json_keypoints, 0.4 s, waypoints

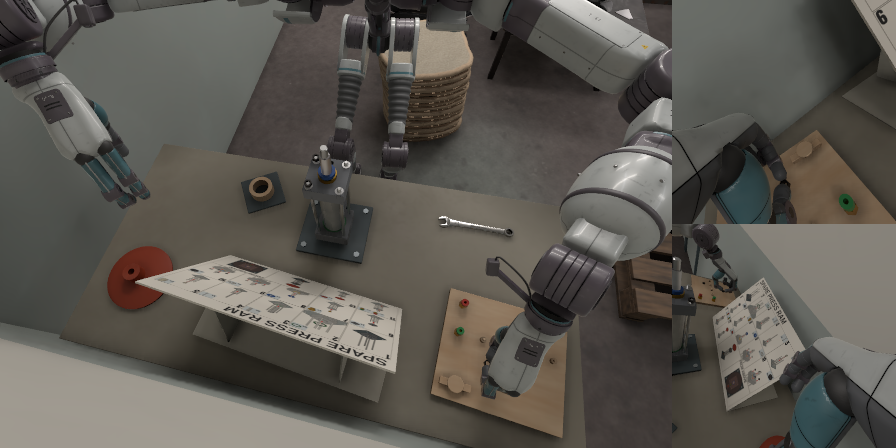R 718 -353 304, 0 0 -100, 80 60 0, 87, tips 21 4 153, 34 111 155, 10 111 155. L 905 325 46, 0 0 -100, -98 20 0, 0, tips 24 -43 133, 28 -71 135, 9 -55 81. Base. Camera 999 88 789, -42 -13 -90, -16 98 -6
{"right": {"points": [718.1, -352.8, 424.2, 675.6, -385.6, 304.3, 760.8, -321.0, 304.1], "thumb": [21.5, 4.2, 153.3], "index": [33.9, 111.4, 154.6], "middle": [9.6, 111.5, 154.6]}, "left": {"points": [904.5, 324.6, 166.0, 895.1, 326.5, 46.0, 914.7, 322.5, 46.1], "thumb": [24.4, -43.3, 133.2], "index": [27.5, -70.7, 135.4], "middle": [8.9, -55.2, 81.1]}, "base": [0.0, 0.0, 0.000]}

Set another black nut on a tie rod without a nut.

{"right": {"points": [717.9, -352.9, 424.2, 675.6, -385.6, 304.2, 760.6, -321.1, 304.1], "thumb": [21.5, 4.5, 153.3], "index": [33.9, 111.8, 154.5], "middle": [9.5, 112.0, 154.6]}, "left": {"points": [808.4, 222.6, 253.1, 798.9, 221.3, 133.0, 818.8, 223.2, 133.1], "thumb": [25.1, -47.4, 131.3], "index": [28.1, -66.9, 133.5], "middle": [8.9, -55.3, 81.0]}}
